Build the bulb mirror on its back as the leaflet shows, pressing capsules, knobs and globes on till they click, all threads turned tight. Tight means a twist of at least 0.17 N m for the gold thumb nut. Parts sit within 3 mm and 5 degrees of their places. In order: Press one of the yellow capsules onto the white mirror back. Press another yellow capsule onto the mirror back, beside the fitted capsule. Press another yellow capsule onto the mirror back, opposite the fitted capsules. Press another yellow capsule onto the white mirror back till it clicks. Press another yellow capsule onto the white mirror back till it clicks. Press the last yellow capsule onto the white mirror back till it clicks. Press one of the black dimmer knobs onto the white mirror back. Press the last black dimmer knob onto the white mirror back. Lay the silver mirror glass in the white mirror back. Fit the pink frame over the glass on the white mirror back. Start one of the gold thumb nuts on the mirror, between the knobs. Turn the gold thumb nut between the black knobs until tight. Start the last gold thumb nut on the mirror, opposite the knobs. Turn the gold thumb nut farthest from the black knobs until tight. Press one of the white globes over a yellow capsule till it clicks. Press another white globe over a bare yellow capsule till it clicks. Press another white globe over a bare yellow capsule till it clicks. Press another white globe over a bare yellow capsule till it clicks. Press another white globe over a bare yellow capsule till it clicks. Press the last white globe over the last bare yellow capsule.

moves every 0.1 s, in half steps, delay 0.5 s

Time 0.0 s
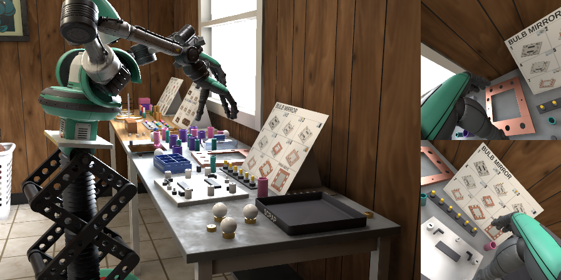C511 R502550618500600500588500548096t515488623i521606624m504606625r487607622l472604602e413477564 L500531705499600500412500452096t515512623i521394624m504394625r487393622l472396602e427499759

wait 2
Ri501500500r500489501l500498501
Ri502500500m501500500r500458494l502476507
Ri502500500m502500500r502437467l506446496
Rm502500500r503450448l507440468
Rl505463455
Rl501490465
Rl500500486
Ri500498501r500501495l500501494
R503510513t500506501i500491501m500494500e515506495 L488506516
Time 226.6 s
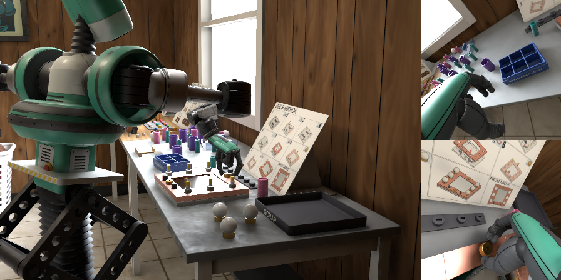C511 R515600632500600500598500481032t513522624i523569625m507569625r490540560l478540554e520527559 L414576696500600500420500440061t515491625i524415625m506416625r490459566l479461560e317519649

R504498501502400500500r500500502l500500502
R501498502501406502500r500500502l500500502e505472462
R501500502501418502500
R503496505503434503500
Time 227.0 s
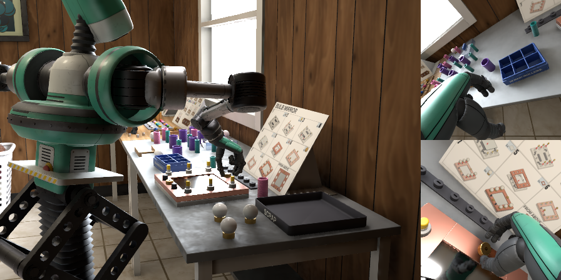C511 R515600632500600499582501558032t514523624i523570626m506570625r490540563l478540557e526522542 L414576696500600500420500440061t515491625i524415625m506416625r490459566l479461560e317519649

R503498503501444502500
R503498503501446502500
R501496504502440500500e500540498
R500498502502434500500e499566498
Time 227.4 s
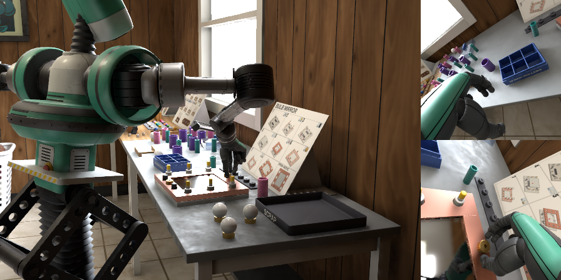C511 R515601632500600499516501599031t515524624i523570626m506570625r490540566l478539559e527516533 L414576696500600500420500440061t515491625i524415625m506416625r490459566l479461560e317518649

R498500500501432502500e494574507
R498500500501422502500
R498500500502406500500
R496498501502396500500
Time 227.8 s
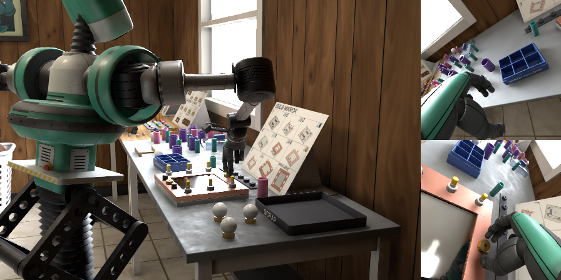C511 R515600633500600500474500597031t515524624i523570626m506570625r490540566l478539559e527519534 L414576696500600500420500440061t515491625i524415625m506416625r490459566l479461560e317518649

R496498501502392500500
R496500501502390499500
R496502499502390499500e446494615
R496502499500392498500
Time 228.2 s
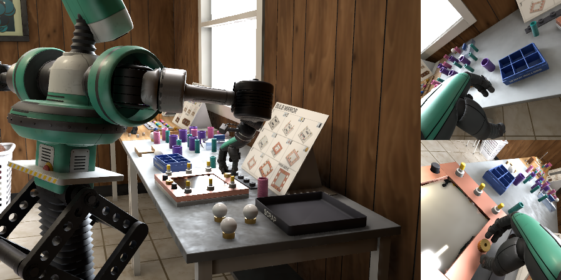C511 R515600633500600500432500573031t515524624i523570626m506570625r490540566l478539559e525531540 L414576696500600500420500440061t515491625i524415625m506416625r490459566l479461560e317519649

R498500500501392496500
R498502500499414496500
R502500500499458496500
R504500499499488496500
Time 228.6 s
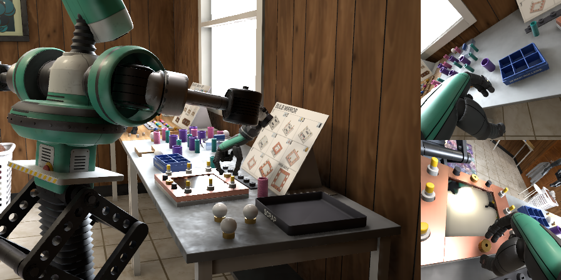C511 R515601633499600501400499502031t515524624i523570626m506570625r490540566l478539559e517534562 L414576696500600500420500440061t515491625i524415625m506416625r490459566l479461560e317518649

Re499490506
R500498500499500498500
hold
hold
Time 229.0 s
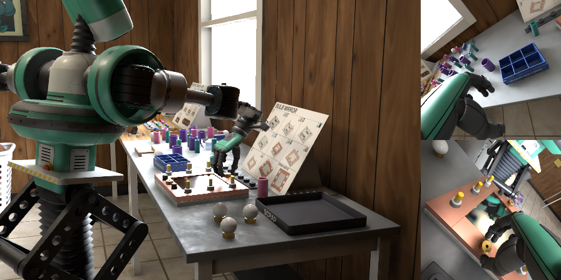C511 R514601633498600501421499439031t515524624i523570626m506570625r490540566l478539559e506533576 L414576696500600500420500440061t515491625i524415625m506416625r490459566l479461560e317518649

R500500498t500504500i500494500m500495500
R501500496499500498500
Rt500504501i500494500m500495500
Rt500504501i500494500m500495500
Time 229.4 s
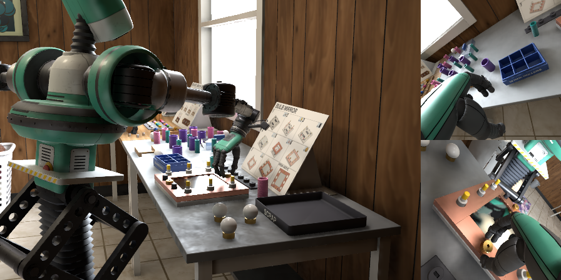C511 R515601633499600500422500438031t515524624i523570626m506570625r490540566l478539559e505532577 L414576696500600500420500440061t515491625i524415625m506416625r490459566l479461560e317518649

Rt500505500i500494500m500495500
Rt500500499i500499499m500495499
R500500500500508500500t501507498i500496498m500498499
R502500500500524500500t501516496i499492497m500495497r500500497l501500498
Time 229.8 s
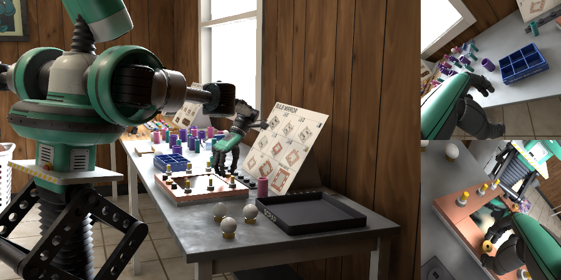C511 R515601632500600500422500438023t515527624i523565626m506565625r490540566l478539559e506532577 L414576696500600500420500440061t515491625i524415625m506416625r490459566l479461560e317518649

R502498500500556500500t502521494i498489497m500493496
R502498500500588500500r500500497l501500497
R504498501500602500500t503519494i498489497m499492497r500500497e564500402
R504498501500606500500t504520494i498488496m499491497l501500498
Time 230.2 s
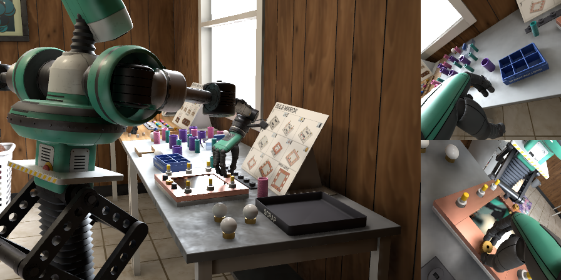C511 R515601632501600499421500438020t515527625i524562626m506562626r490540566l478539559e506532576 L414576696500600500420500440061t515491625i524415625m506416625r490459566l479461560e317518649

R504498501500608500500i497487495m499490496r500500497l500500498
R506498501502608500500l500500498e540488390
R506498499502608500500m500491496r500501497l500500498
R506498499500606498500
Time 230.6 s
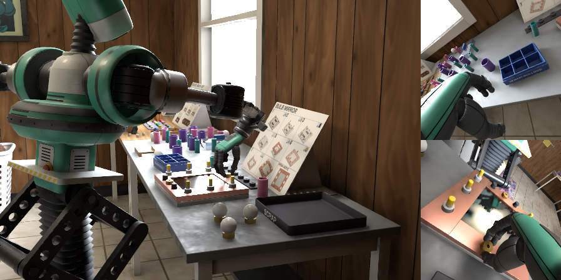C511 R515601632501600499402501482016t514531624i524562626m507562625r490540563l479540557e516533563 L414576696500600500420500440061t515491625i524415625m506416625r490459566l479461560e317518649

R506498501500590498500i497485495r500501497l500501498e513458444
R508500502502574499500
R508500500502568499500
R508500500500566498500t500519493m500493497r500501499l500501499
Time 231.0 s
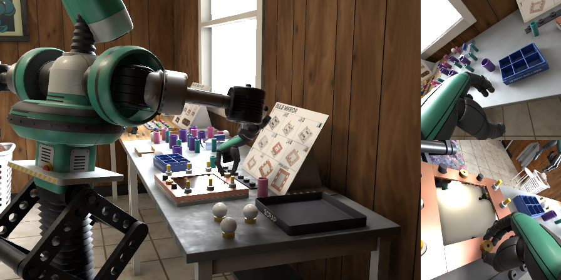C511 R515601632501600499418502557016t515531624i524563626m505561625r490540560l479540554e525530541 L414576696500600500420500440061t515491625i524415625m506416625r490459566l479461560e317519649

R508500500500564498500e502492492
R508500500500564498500e500510492
R508502500500570498500t500520493m500494497r500501499
R509502498499582496500
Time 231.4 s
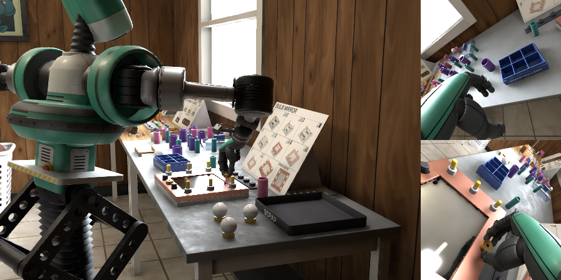C511 R514601632500600499467501595016t517531625i524563626m506560624r490541557l478541552e527522532 L414576696500600500420500440061t515491625i524415625m506416625r490459566l479461560e317518649

R509500498499594496500
R508500500500602498500e492524553
R509502498500606498500e485524573
R507500497499608498500i498488496m500495498e479524583
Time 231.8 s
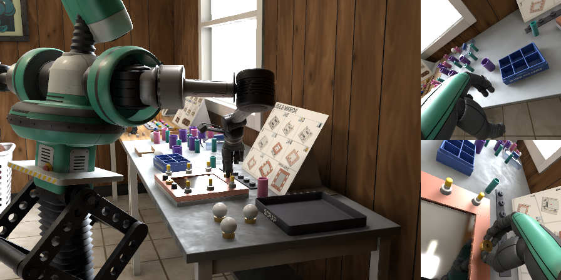C511 R514601632499600499514501599016t516530624i524562626m506560624r490542556l478541551e527523531 L414576696500600500420500440061t515491625i524415625m506416625r490459566l479461560e317518649

R505500497497610497500
R505500497497610497500
R503500497497608497500e458530583
R503502497496608499500e457520578
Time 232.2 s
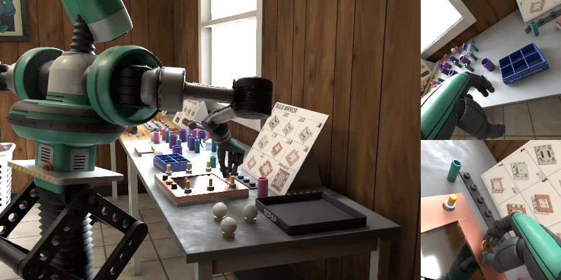C511 R514601632499600500574501567016t515529624i524561626m506559624r490543556l478541551e525528541 L414576696500600500420500440061t515491625i524415625m506416625r490459566l479461560e317519649

R501502496496608499500e458496576
R499500496496606499500t505522493e458474572
R499500496496596499500e462480559
R499500496498560500500
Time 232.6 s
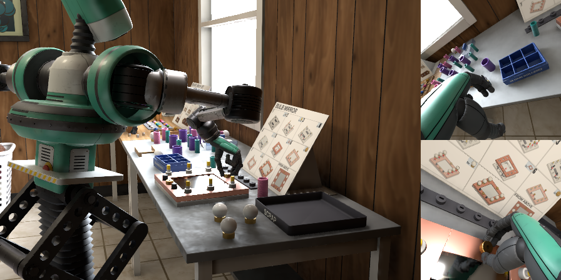C511 R514601632500600501599500484016t513529624i524560625m506560624r490543556l478541551e518535558 L414576696500600500420500440061t515491625i524415625m506416625r490459566l479461560e317518649

hold
R501500496
hold
Rt504516496i498493498m500496499
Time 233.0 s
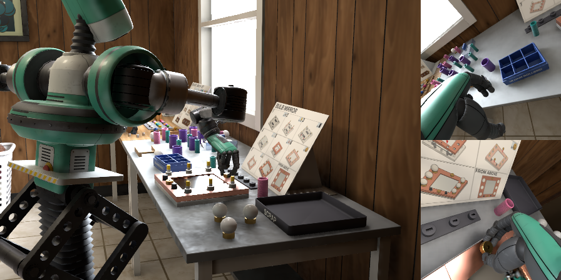C511 R515601632500600501567500426016t513529624i524560625m506560624r490543556l478541551e510532572 L414576696500600500420500440061t515491625i524415625m506416625r490459566l479461560e317518649

R500500498t501505499i499498499m500499499
R500498500t500499500i500501500m500501500
R500496500t500499500i500501500m500501500
R500494500498490500500t500498500i500501500m500502500
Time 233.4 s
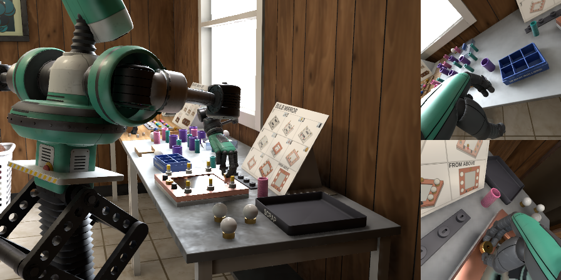C511 R515601632501600501553500415016t513529624i524560625m506560624r490543556l478541551e509533573 L414576696500600500420500440061t515491625i524415625m506416625r490459566l479461560e317519649

R502496500500452500500t500498500i500502500m500503500e520466486
R502498500500412500500t501495500i500508500m500507500r500499502l500500501
R502498499500396500500t501496500m500508500r500499504l500499503e540454452
R502498499500392500500t501499500m500505501r500498507
R504498499500392500500t501501500r500499506l501498505
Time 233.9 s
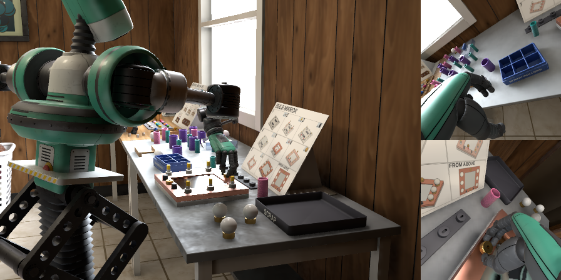C511 R515601632501600500553500415020t513527625i524562626m506561625r490543556l478541551e509532573 L414576696500600500420500440061t515491625i524415625m506416625r490459566l479461560e317519649

R504502499500394500500i499500500l501500503
R504500501502394500500r500500502l500500503
R504498501502392500500r500500502l500500502e533476413
R504498501502392500500
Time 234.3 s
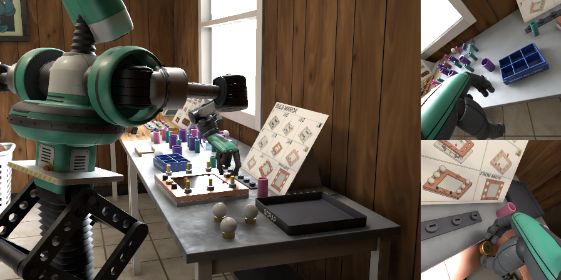C511 R515600632501600500593499464032t514523625i524569626m506569625r490541559l478541553e517523564 L414576696500600500420500440061t515491625i524415625m506416625r490459566l479461560e317518649

R503498503500394500500r500500502e517478426
R503498503500400502500l500500501
R501498502500408502500e503472468
R503498503501422502500
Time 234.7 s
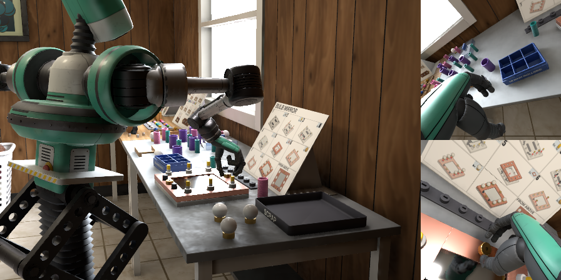C511 R515600632501600499591500542032t515523625i523570626m506570626r490540564l478540557e524518548 L414576696500600500420500440061t515491625i524415625m506416625r490459566l479461560e317519649

R503496503501440502500e495464503
R503496503501450502500l501499501
R501496504501452502500e501512494
R500502502501450502500e508556483
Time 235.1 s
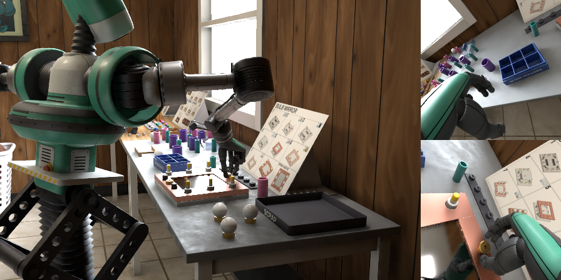C511 R515601632501600498536501593031t515523625i523570626m506570626r490540566l478540559e527513536 L414576696500600500420500440061t515491625i524415625m506416625r490459566l479461560e317519649

R500500500500444502500e506576481
R500500500500436500500e500582492
R500496500502432500500e494574509
R499500498501418502500
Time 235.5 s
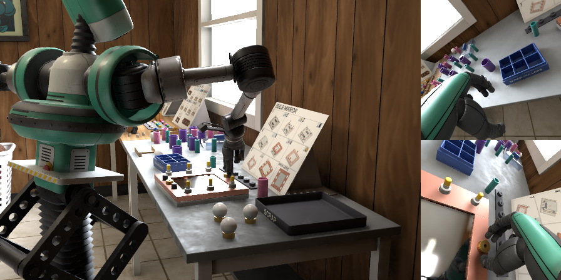C511 R515600632501600499492501600031t515524625i523570626m506570626r490540566l479539560e526510537 L414576696500600500420500440061t515491625i524415625m506416625r490459566l479461560e317518649

R496500499501402502500
R495498503502392500500
R495500503502390500500e464510609
R496500501500390500500
